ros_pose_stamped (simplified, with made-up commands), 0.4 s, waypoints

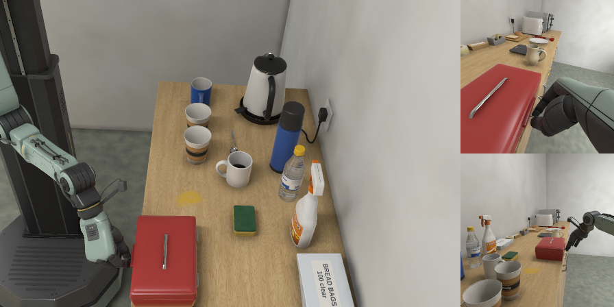R 482 419 40, -9 46 -89, 99 -1 -10, 0, tips 18 48 148, 22 64 149, 8 54 76, -13 51 67. Camera 1207 576 1186, -71 8 -70, 3 100 9
pose: {position: {x: 0.4816, y: 0.4192, z: 0.0398}, orientation: {x: -0.697, y: -0.676, z: -0.130, w: 0.201}}
gripper: {position: 0.0000}
thumb: {thumb_x: 0.0180, thumb_y: 0.0478, thumb_z: 0.1478}
index: {index_x: 0.0223, index_y: 0.0643, index_z: 0.1489}
middle: {middle_x: 0.0082, middle_y: 0.0537, middle_z: 0.0756}
ring: {ring_x: -0.0134, ring_y: 0.0514, ring_z: 0.0670}

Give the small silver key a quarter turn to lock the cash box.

pose: {position: {x: 0.4832, y: 0.4188, z: 0.0393}, orientation: {x: -0.732, y: -0.617, z: -0.031, w: 0.288}}
gripper: {position: 0.0006}
thumb: {thumb_x: 0.0247, thumb_y: 0.0730, thumb_z: 0.1372}
index: {index_x: 0.0264, index_y: 0.0433, index_z: 0.1392}
middle: {middle_x: 0.0082, middle_y: 0.0536, middle_z: 0.0754}
ring: {ring_x: -0.0133, ring_y: 0.0514, ring_z: 0.0669}
